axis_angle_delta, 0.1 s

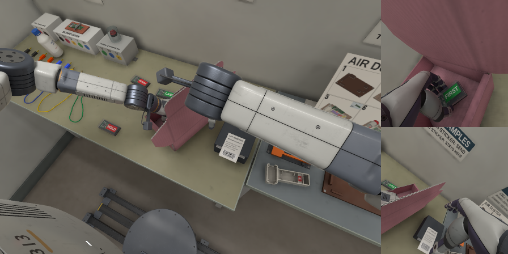R 506 -125 304, 0 0 -100, 100 0 0, 96, tips 15 -12 123, 21 106 124, 4 106 125, -13 107 122, -28 104 102. L 532 65 37, 0 0 -100, -63 78 0, 40, tips 15 -18 124, 21 -73 125, 4 -73 125, -13 -73 121, -28 -70 109. Base. Camera 229 -204 734, 39 26 -88, 43 -90 -7

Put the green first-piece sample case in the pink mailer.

right position: 0.0 0.0 0.0; rotation: 0.51 -0.82 0.24 0.1
left position: 0.0 0.0 -1.4; rotation: -0.22 -0.97 -0.09 0.1; gripper: 2.5; thumb: 0.0 -1.8 -0.4; index: 0.0 1.0 -0.2; middle: 0.0 0.6 -0.1; ring: 0.0 0.2 -0.1; little: 0.0 0.0 0.0
base: 0.0 0.0 0.0
